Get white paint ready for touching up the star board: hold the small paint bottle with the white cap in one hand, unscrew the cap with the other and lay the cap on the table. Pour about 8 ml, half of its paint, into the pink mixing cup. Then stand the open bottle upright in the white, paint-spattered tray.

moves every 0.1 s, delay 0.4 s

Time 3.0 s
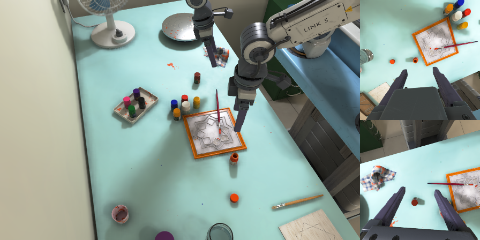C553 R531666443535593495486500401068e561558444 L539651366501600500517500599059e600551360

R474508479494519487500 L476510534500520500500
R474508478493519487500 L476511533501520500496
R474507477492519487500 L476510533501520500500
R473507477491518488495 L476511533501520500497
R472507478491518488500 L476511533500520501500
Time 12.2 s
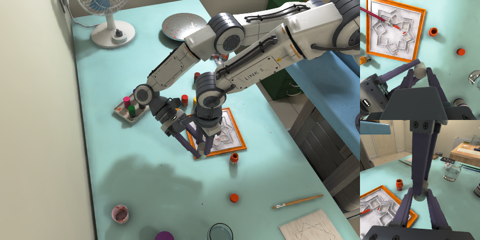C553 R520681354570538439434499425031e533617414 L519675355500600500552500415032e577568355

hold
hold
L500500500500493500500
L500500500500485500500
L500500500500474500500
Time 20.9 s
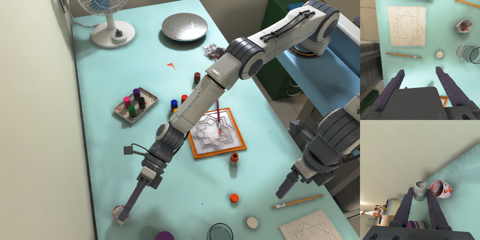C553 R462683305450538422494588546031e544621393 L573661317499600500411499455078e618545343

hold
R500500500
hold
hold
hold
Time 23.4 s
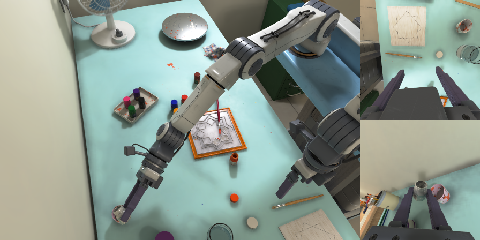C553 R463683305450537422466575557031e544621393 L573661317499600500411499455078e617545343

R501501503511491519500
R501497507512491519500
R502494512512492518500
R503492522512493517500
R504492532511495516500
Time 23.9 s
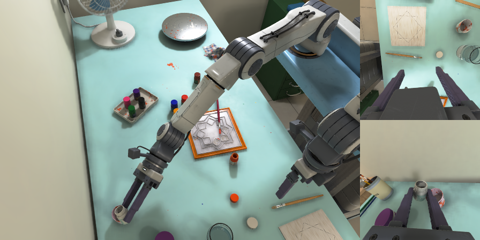C553 R463684306451537421440551562031e544621393 L573661317499600500411499455078e617545343

R504493547508499512500
R505496558505503508500
R505498565503507504500
R506498567502508503500
R505498568502508502500
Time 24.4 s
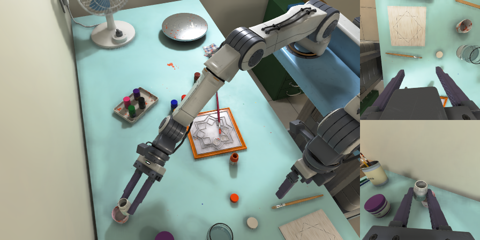C553 R464682313449537422423522560031e543613396 L573661317499600500411500455078e617545343

R505498568502508502500
R505499568502508502500
R505499568502509502500
R505499568502509502500
R505498567502508502500
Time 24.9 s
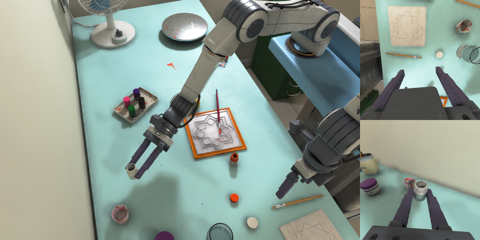C553 R466681339440537429427512567031e542597405 L573661317499600500411500455078e617545343

R506498567503508502500
R505498567503508502500
R505498567502508502500
R505499568502508501500
R505499568502509501500
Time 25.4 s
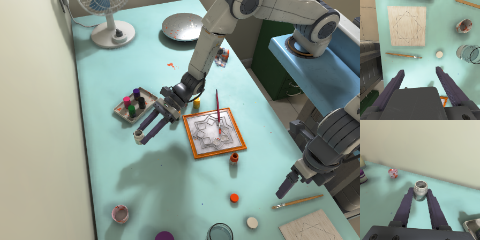C553 R469680372430537439437507577031e539588421 L573661317499600500411500455078e617545343

R504499567503509502500
R501502564503508502500
R497505560502507501500
R490510546
R486513529
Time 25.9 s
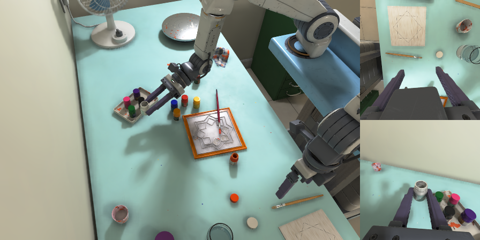C553 R471679398423537448445504584031e538585433 L573661317499600500411500455078e617545343

R488510514
hold
R498501501
hold
hold
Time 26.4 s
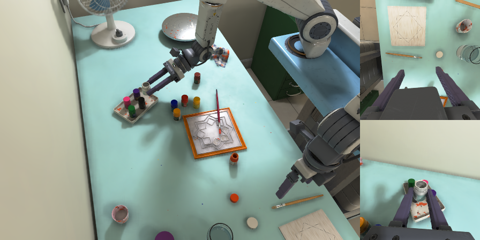C553 R468683421418537456453501588031e536588448 L573661317499600500411500455078e617545343

hold
hold
hold
hold
hold
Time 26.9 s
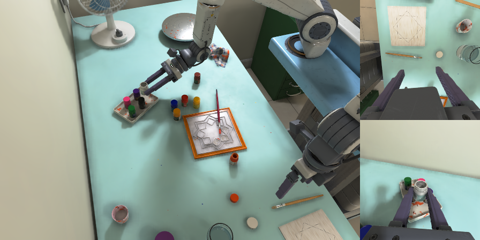C553 R467683422418537456453501588031e536588448 L573661317499600500411499455078e617545343

hold
R500500501
R500503501501501501500
R500505501
R500507500
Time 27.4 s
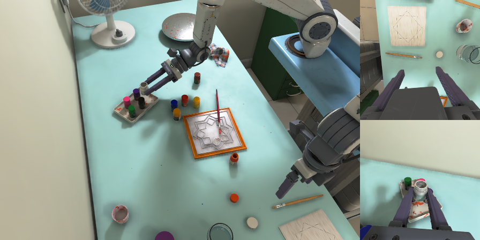C553 R467683422418537456453501588031e536588448 L573661317499600500411499455078e617545343

R500507500
R500507500
R500507500
R500507500
R500508500
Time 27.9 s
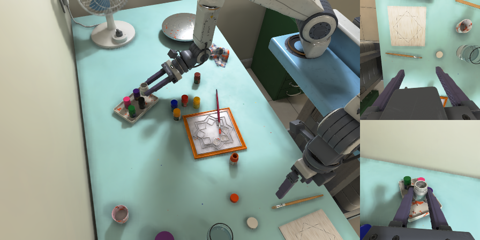C553 R467685422418537457454499589031e535590448 L573661317499600500411499455078e617545343

R500507500
R500507500
R500507500
R500508501
R500507501
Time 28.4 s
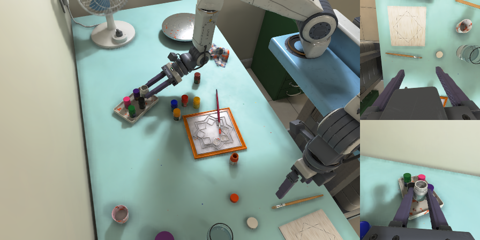C553 R467688422418537457454499589031e534593448 L573661317499600500411499455078e617545343

R500507500
R500507500
R500507500
R500507500
R500507500
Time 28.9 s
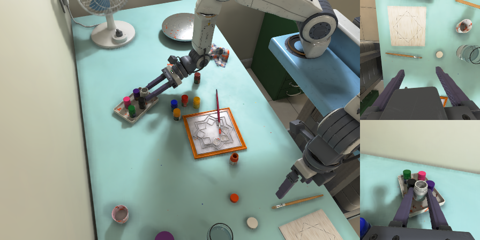C553 R467691422418537457454499589031e533596448 L573661317499600500411499455078e617545343

R500507500
R500507500
hold
R500500500
hold
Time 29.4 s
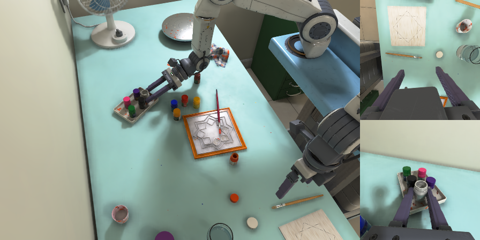C553 R467694422418537457454499589031e532598448 L573661317499600500411499455078e617545343

hold
hold
hold
hold
R500500500500500500510
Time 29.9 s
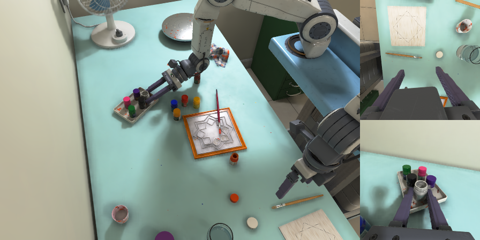C553 R467695422417537457454499589031e531600448 L573661317499600500411499455078e617545343

R500500500500500500506
hold
R504494502500500499500
R509485504
R515470508499499499500
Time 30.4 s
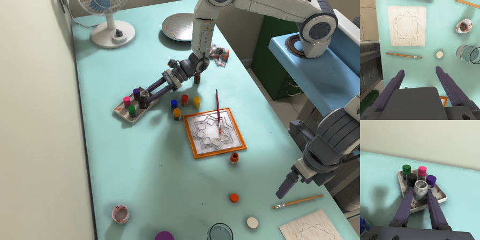C553 R467696422418537457454499589041e531600448 L573661317499600500411499455078e617545343

R521456511
R525445513
R527440514500500500500
R524445513
R520455510500500500540
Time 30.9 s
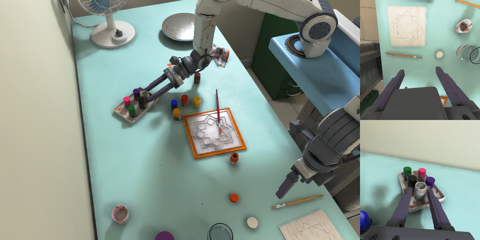C553 R470689424418538457453500588037e535591451 L572661317499600500411500455078e617545343

R513470507500500500540
R507484503500500500540
R502494501500500500510
hold
R500500500
